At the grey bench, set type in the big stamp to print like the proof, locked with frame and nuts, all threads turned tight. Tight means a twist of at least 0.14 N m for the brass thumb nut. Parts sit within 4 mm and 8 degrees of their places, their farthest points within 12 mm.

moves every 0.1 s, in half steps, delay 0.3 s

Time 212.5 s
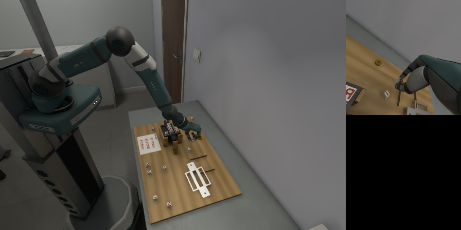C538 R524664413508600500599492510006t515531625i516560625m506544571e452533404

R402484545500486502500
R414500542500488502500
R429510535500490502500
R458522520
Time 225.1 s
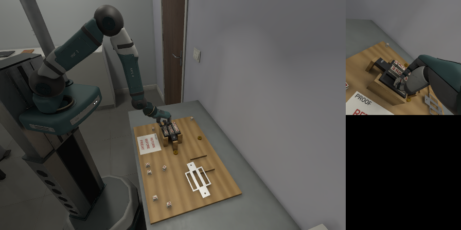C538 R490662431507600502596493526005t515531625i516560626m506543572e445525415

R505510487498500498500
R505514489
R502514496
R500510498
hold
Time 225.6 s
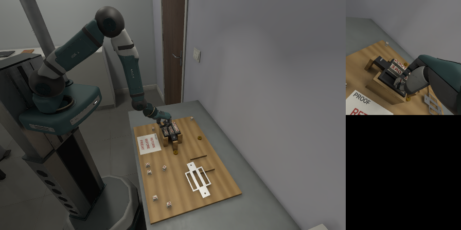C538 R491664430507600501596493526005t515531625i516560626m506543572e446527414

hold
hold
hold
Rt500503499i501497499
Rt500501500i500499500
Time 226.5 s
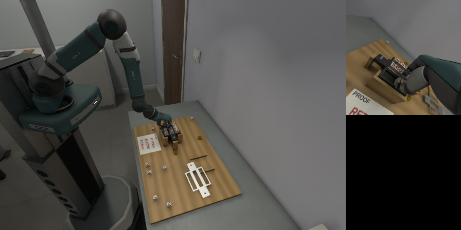C538 R491665429507600501596493526006t515531625i516560626m506543572e447528414

Rt501501500i500503500m500500501
R500496498i500502500m500500502
R500484498
R494474505502502500500t500497500i500504500
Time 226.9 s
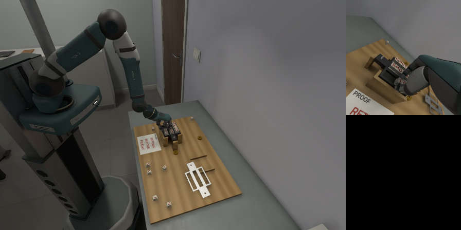C538 R490665430507600501596493526010t515528625i515562626m506543572e447528414

R469476529511504505500
R439486558517506510500
R426502571521508512500
R428520569521508512500
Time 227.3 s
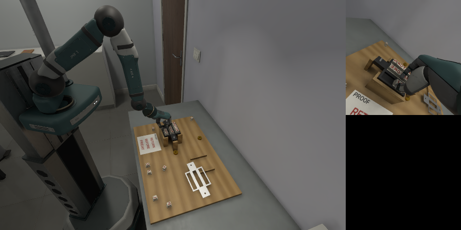C538 R488661432506600504597493524012t515527625i516566626m506544574e444524415

R443542556517506510500
R456560544513504509500
R467570533511502505500
R474570525508502503500
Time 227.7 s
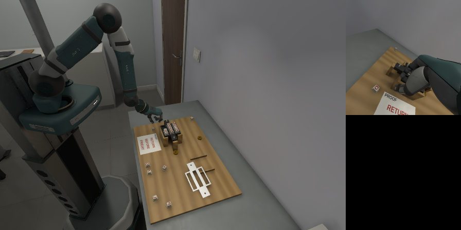C538 R473665445499598518598498518014t515526625i516567626m506544574e442526425

R491552513
R502530504
R506512499
hold
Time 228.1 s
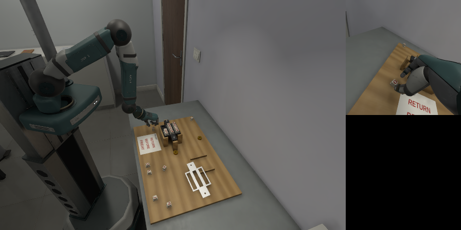C538 R468679451496597524599500517014t515526625i516567626m506544574e447540432

R500500500
hold
R500500500
R500506502
R502514504502502500500
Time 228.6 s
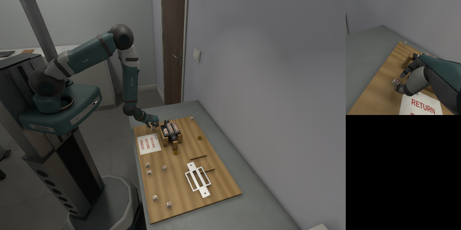C538 R469680451496597524599500517014t515526625i516567626m506544574e448542433

R503516506
R503514506t500507500i500494500
R500510504500500500500
R500504502i500494500
Rt500505500i500494500
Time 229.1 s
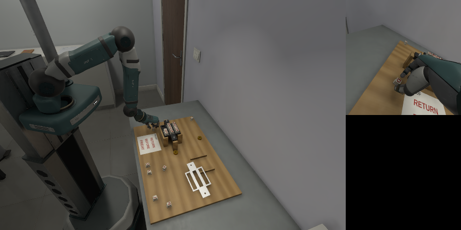C538 R470683452496597525599500516014t515526625i516567626m506544574e449545434

Rt500502499i500497499
Rt500502499i500497499m500500499
R498498498
R484496496500500500500m500500498
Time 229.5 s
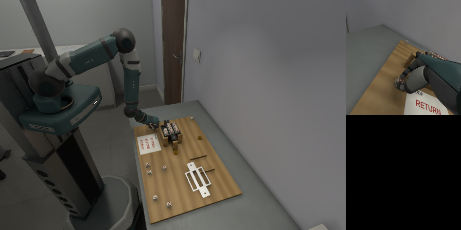C538 R470684453496597525599500516004t515533625i515560626m506543574e449546434

R469494491500498500500
R473498492
R485504495502502500500
R492508497520522502500
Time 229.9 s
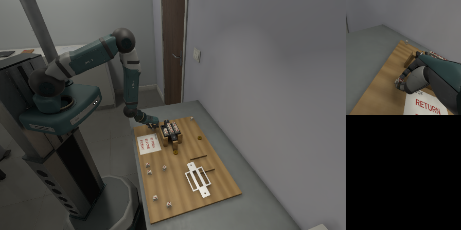C538 R467683452496597525599500516004t515533624i516559625m506544572e449545434

R496510496538542502500
R495510494550548499500
R495508494552544497500i500499500
R495504494534526497500t500501500
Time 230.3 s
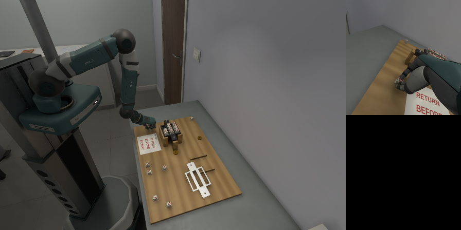C538 R464684451498594534600500506004t515533624i516559625m506544572e451550435

Rt500499500i500501500
R500500498502502500500t500496500i500503500
R500500500t500494500i500506500
Rt500493500i499507500m500500501
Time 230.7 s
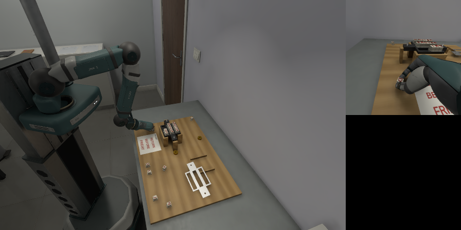C538 R464685451511580559598500481004t515533624i516560626m506544572e453560435

Rt500496500m500500502
hold
Ri500501500
hold
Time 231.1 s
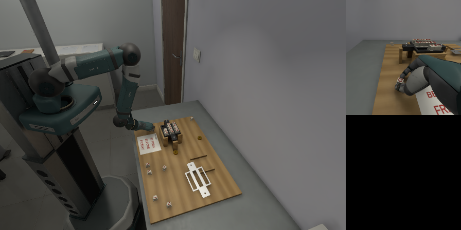C538 R464685451511580559598500481013t515527624i515565626m506544572e453560435

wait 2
R503496506470476501500
R505492510442450503500
R505488512434436498500
R503488512439430494500
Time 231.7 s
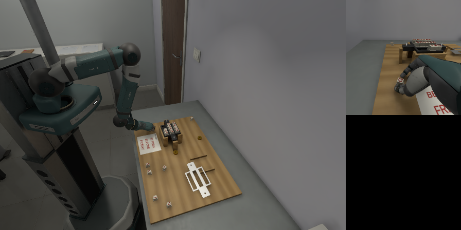C538 R464685451508584553599499487015t515526624i515567626m506544574e452557435

R499492512444426485500
R497494510450424479500
R495498509453424472500
R493500509457424468500
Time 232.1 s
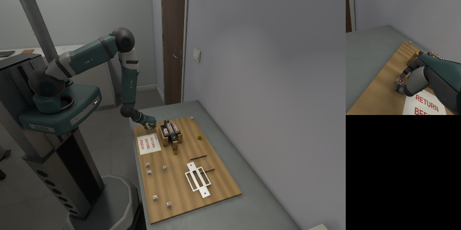C538 R464683452497599511593499537015t515526624i515567626m506544574e447544436

R488504505462426459500
R486506503467430451500
R486508499470434443500
R488510499474444440500t500506500i500494500
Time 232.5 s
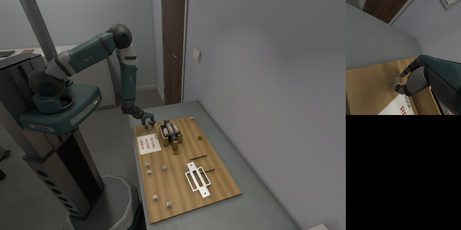C538 R464683452523596484559499581015t515526624i515567626m506544574e445544440

R492506499484466459500t500511500
R496502500495488484500i500494500
Rt500504500i500494500
Rt501500500i501496499
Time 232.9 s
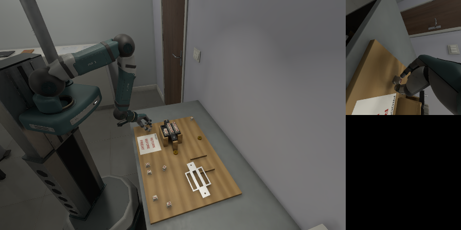C538 R463684452562577485523500597008t515530624i515563626m506544574e446556445

Rm500500499
R500500500500504504500t501501499m500500498
R504500500508520523500i500499499
R506498501518538542500
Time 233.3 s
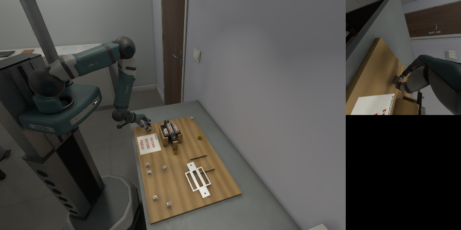C538 R463684452563576485523500597006t515532625i516561626m506544574e446556446

R506496501525550548500
R506498501528554546500
R504498500532558539500
R504498498535558533500i500499500
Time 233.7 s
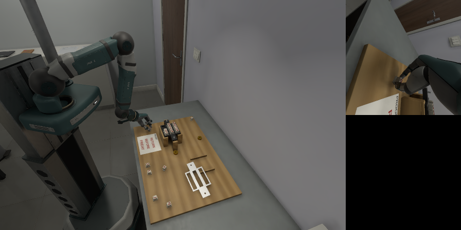C538 R463684453539590483545498589006t515532624i516561625m506544572e445548443

R504500496537560527500t500501500
R504500496536554523500t500499500i500501500
R502498498t500497500i500503500
R500496500504504500500t500502500i500499500m500500502
